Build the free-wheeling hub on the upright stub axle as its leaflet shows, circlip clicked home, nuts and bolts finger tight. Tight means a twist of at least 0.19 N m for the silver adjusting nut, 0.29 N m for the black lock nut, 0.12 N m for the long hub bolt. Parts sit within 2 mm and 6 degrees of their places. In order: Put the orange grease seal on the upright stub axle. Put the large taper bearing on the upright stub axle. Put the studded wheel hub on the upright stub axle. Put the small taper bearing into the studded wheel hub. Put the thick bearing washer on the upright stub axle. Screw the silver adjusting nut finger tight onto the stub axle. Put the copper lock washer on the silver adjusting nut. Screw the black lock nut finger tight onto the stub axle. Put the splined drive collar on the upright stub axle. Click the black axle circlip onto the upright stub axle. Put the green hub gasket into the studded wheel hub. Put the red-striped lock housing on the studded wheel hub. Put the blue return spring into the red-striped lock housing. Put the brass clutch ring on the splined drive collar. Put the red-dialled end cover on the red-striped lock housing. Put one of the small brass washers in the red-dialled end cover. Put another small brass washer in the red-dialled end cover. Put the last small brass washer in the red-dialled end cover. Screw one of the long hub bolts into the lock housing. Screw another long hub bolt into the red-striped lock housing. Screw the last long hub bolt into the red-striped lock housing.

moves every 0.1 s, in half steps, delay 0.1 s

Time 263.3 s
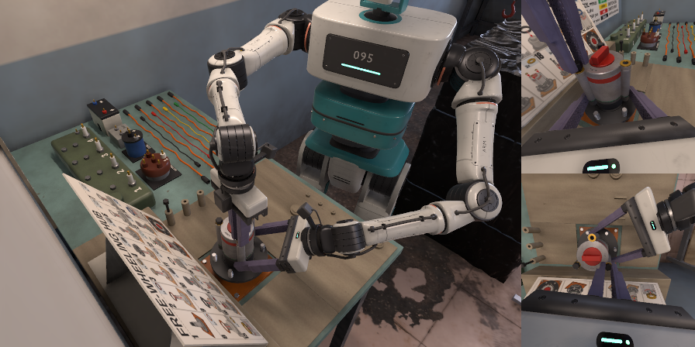C542 R490655366500600500543500409014e483593441 L491677376417550524528500596095e619638380

R503500501500606500500
R503500501500606500500e499498503
R503500501499606498500
R503500501499606498500
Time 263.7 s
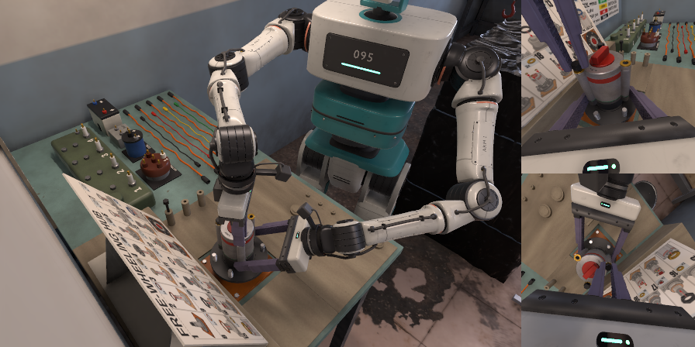C542 R490655366500600500465500406014e482593441 L491677376417550524528500596095e619637380

R502500499500606500500
R502500499500600500514
R502500499500562500508
R502500499500522500500
